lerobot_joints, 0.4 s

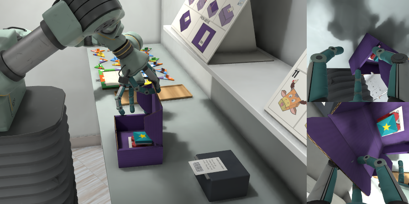R joints 126 8 -114 111 -121 80 143, 512 15 963, 58 0 -81, -40 87 -29, 1, tips 0 -11 146, 7 3 142, -7 -1 143. L joints 82 47 -81 111 -109 88 7, 455 136 829, -1 -40 -92, 87 -46 19, 80, tips 0 48 147, 41 -24 147, -42 -23 146. Torso joints 234. Base. Camera 350 -920 1386, 15 88 -44, 99 -16 1
{"right_j1.pos": 126.4, "right_j2.pos": 7.9, "right_j3.pos": -114.0, "right_j4.pos": 111.5, "right_j5.pos": -121.2, "right_j6.pos": 80.0, "right_j7.pos": 142.5, "right_grip.pos": 1, "right_thumb_x.pos": 0.0, "right_thumb_y.pos": -11.3, "right_thumb_z.pos": 145.5, "right_index_x.pos": 6.7, "right_index_y.pos": 2.8, "right_index_z.pos": 142.1, "right_middle_x.pos": -7.5, "right_middle_y.pos": -1.0, "right_middle_z.pos": 143.5, "left_j1.pos": 82.2, "left_j2.pos": 47.1, "left_j3.pos": -81.5, "left_j4.pos": 111.5, "left_j5.pos": -108.7, "left_j6.pos": 87.9, "left_j7.pos": 7.2, "left_grip.pos": 56, "left_thumb_x.pos": 0.0, "left_thumb_y.pos": 48.2, "left_thumb_z.pos": 146.6, "left_index_x.pos": 41.5, "left_index_y.pos": -23.9, "left_index_z.pos": 146.8, "left_middle_x.pos": -41.9, "left_middle_y.pos": -23.5, "left_middle_z.pos": 146.4, "t1.pos": 233.8, "forward.pos": 0.0, "left.pos": 0.0, "turn_left.pos": 0.0}

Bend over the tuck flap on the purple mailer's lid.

{"right_j1.pos": 124.6, "right_j2.pos": 7.5, "right_j3.pos": -115.4, "right_j4.pos": 111.3, "right_j5.pos": -122.3, "right_j6.pos": 79.1, "right_j7.pos": 144.0, "right_grip.pos": 0, "right_thumb_x.pos": 0.0, "right_thumb_y.pos": -6.8, "right_thumb_z.pos": 143.7, "right_index_x.pos": 4.4, "right_index_y.pos": 2.3, "right_index_z.pos": 142.6, "right_middle_x.pos": -4.7, "right_middle_y.pos": 2.5, "right_middle_z.pos": 142.4, "left_j1.pos": 81.9, "left_j2.pos": 46.6, "left_j3.pos": -82.7, "left_j4.pos": 111.5, "left_j5.pos": -110.5, "left_j6.pos": 87.8, "left_j7.pos": 7.5, "left_grip.pos": 54, "left_thumb_x.pos": 0.0, "left_thumb_y.pos": 48.9, "left_thumb_z.pos": 146.7, "left_index_x.pos": 41.7, "left_index_y.pos": -24.2, "left_index_z.pos": 146.8, "left_middle_x.pos": -28.4, "left_middle_y.pos": -30.7, "left_middle_z.pos": 146.5, "t1.pos": 232.2, "forward.pos": -0.2, "left.pos": 0.0, "turn_left.pos": 0.0}
